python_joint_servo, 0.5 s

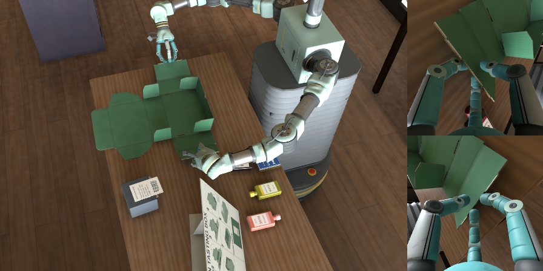R joints 81 49 -86 58 -75 94 -115, 585 -287 54, 1 73 -69, -2 -69 -73, 21, tips 0 -18 147, 17 8 147, -17 8 147. L joints 84 45 -94 47 -71 99 -127, 598 301 55, 0 -73 -69, -3 -69 73, 21, tips 0 18 146, 15 -8 147, -19 -9 147. Torso joints 245. Base. Camera 906 1322 1586, -18 -58 -80, -96 29 1
right.servo_j([1.408, 0.854, -1.503, 1.013, -1.304, 1.636, -2.015])
right.gripper.move(0.021)
right.move_thumb(0.000, -0.018, 0.147)
right.move_index(0.017, 0.008, 0.147)
right.move_middle(-0.017, 0.008, 0.147)
left.servo_j([1.470, 0.787, -1.635, 0.828, -1.236, 1.723, -2.211])
left.gripper.move(0.021)
left.move_thumb(0.000, 0.018, 0.146)
left.move_index(0.015, -0.008, 0.147)
left.move_middle(-0.019, -0.009, 0.147)
torso.move(0.245)
base.move(0.000, 0.000, 0.000)

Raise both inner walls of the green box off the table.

right.servo_j([1.426, 0.856, -1.494, 1.055, -1.305, 1.623, -1.966])
right.move_index(0.018, 0.009, 0.147)
right.move_middle(-0.016, 0.009, 0.146)
left.servo_j([1.492, 0.797, -1.627, 0.883, -1.237, 1.705, -2.154])
left.move_thumb(0.000, 0.017, 0.147)
left.move_index(0.016, -0.008, 0.147)
left.move_middle(-0.015, -0.009, 0.146)
